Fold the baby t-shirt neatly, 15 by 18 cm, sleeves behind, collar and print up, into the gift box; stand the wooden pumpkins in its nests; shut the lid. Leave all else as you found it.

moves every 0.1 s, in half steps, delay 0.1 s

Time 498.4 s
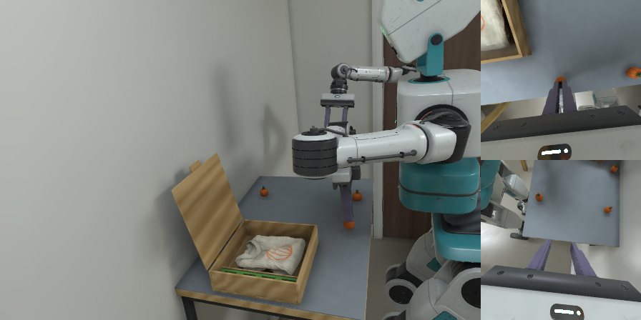C520 R579612586477590463408492539050e668567619 L562640478506600498536500593008e529560411

L495486498e504486492
L488472496
L483466494
L483470489
L482472485
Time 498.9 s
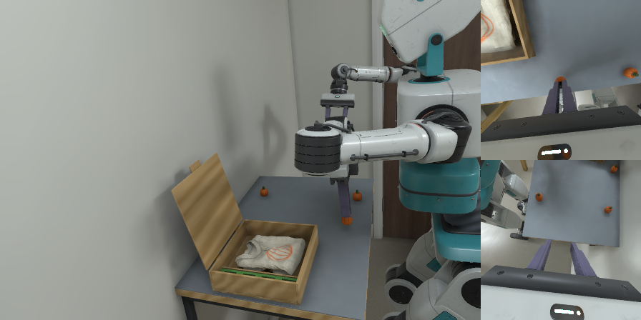C520 R579612586477590463408492539050e668567619 L560635477507600498536500593008e530557408

L480476486
L477480485
L477484483
L475488477
L474492476
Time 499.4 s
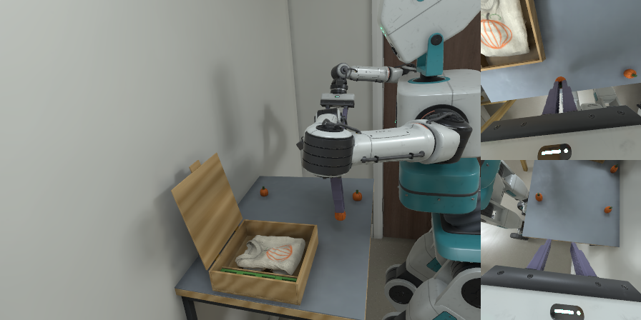C520 R579612586477590463408492539050e668567619 L554629473507600498536500593008e533556401

L470492471
L466492466
L462494461
L461494457
L460494455
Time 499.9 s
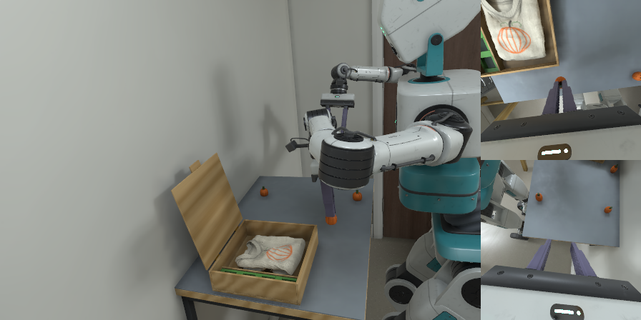C520 R579612586477590463408492539050e668567619 L545626464507600498536500593008e539558390

L459496453
L458496451e530504465
L460496451
L461498453
L461498453
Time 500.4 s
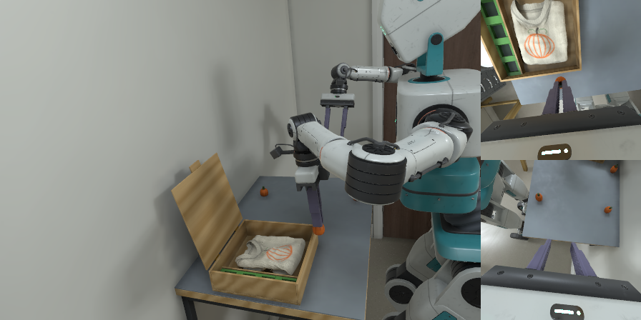C520 R579612586477590463408492539050e668567619 L534625451507600498536499593008e547561379

L462498456
L466498459
L466500459
L466500459
L466502459
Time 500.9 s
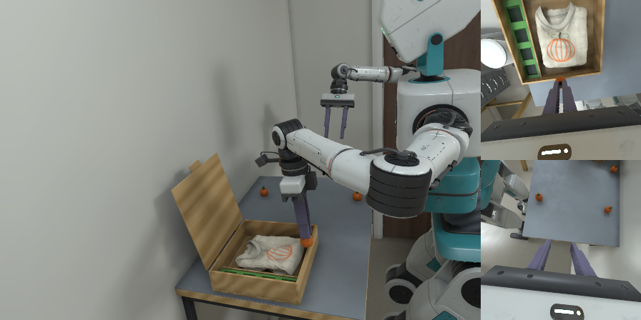C520 R579612586477590463408492539050e668567619 L524625439507600498536500593008e554563373

L466502459
L466502459
L468502461
L472502466
L476502470
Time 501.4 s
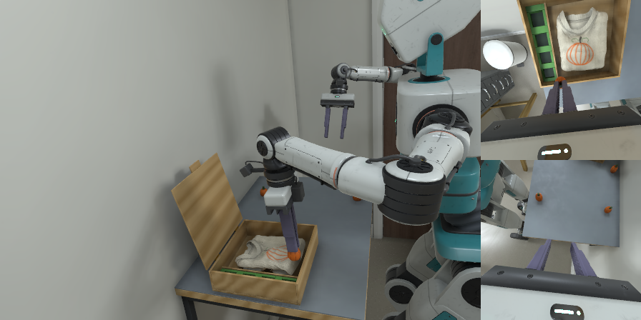C520 R579612586477590463408492539050e668567619 L514625427507600498536500593008e557565371

L481504477
L487504483
L492506490
L493510494
L497516497
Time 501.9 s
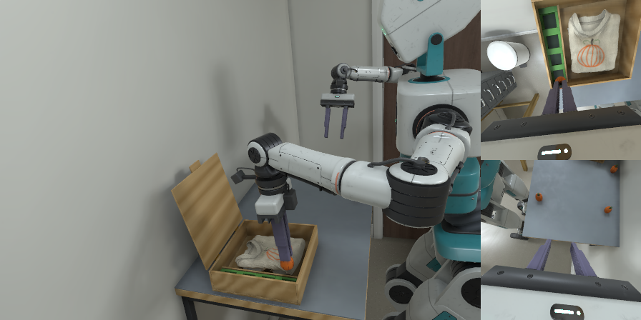C520 R579612586477590463408492539050e668567619 L510626422507600498536500593008e558566370

L497522497
L497524497
L497528499
L500530500
L500528500
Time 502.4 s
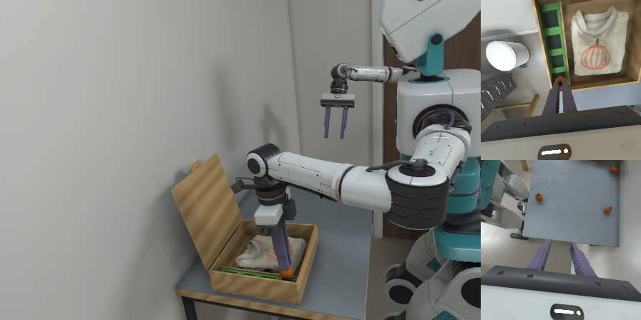C520 R579612586477590463408492539050e668567619 L509633421507600497536500593008e558567370

L499518498
hold
L500500500
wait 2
L500502500
L500504500
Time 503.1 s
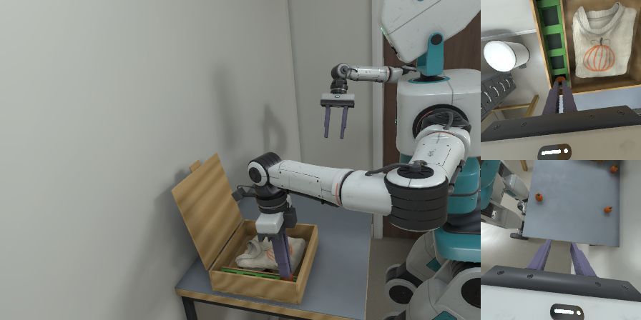C520 R579612586477590463408492539050e668567619 L509637421507600498536500593008e558567370

L500506500
L500506500
L500506500
L500506500
L500506500
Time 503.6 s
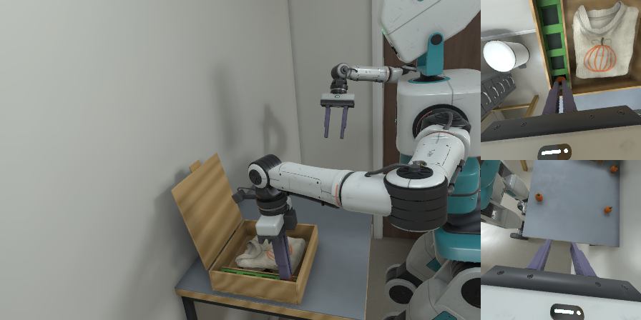C520 R579612586477590463408492539050e668567619 L509638421507600497536500593008e558567370

L500506500
L501506502
L501506502
L500506500
hold
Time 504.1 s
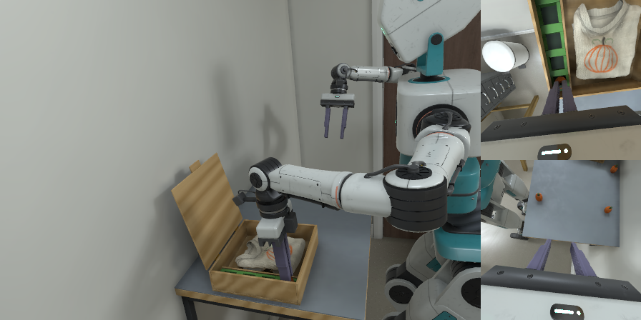C520 R579612586477590463408492539050e668567619 L509640421507600497536500593008e558568370

L498502501
hold
hold
hold
L502500499500500500510
hold
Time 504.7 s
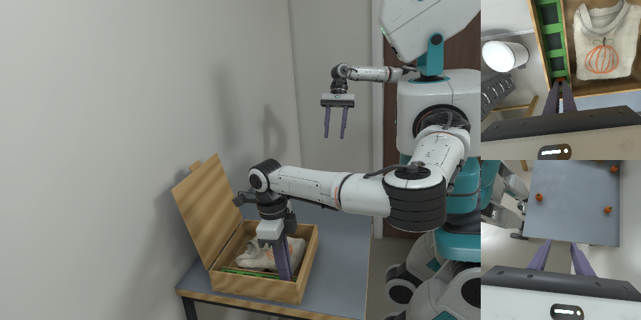C520 R579612586477590463408492539050e668567619 L509640421507600497536500593008e558568370

hold
hold
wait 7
L498498501
L500496500
L500498500
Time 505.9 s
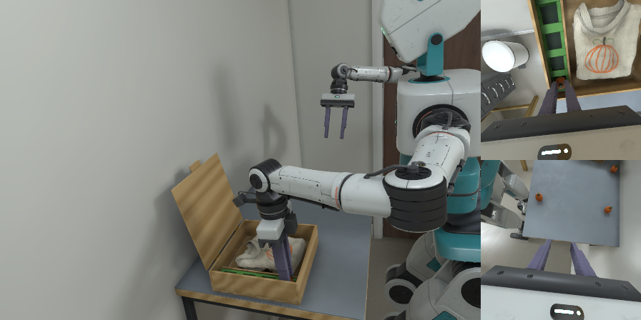C520 R579612586477590463408492539050e668567619 L509640421507600497536500593018e558568370

hold
hold
L500490500
L500480500
L500476500
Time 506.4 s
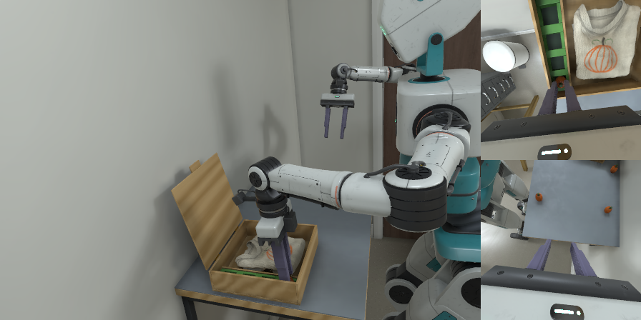C520 R579612586477590463408492539050e668567619 L509638421507600497536500593018e558568370

L500476500
L501478502
L501478504
L503478507
L506476515500500500503
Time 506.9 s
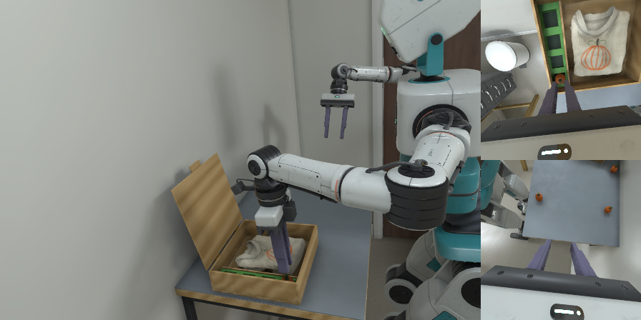C520 R579612586477590463408492539050e668567619 L509632421506600497536500593018e558567370

L512476526
L516476532500500500504e491486510
L520482537
L522486543
L526492546
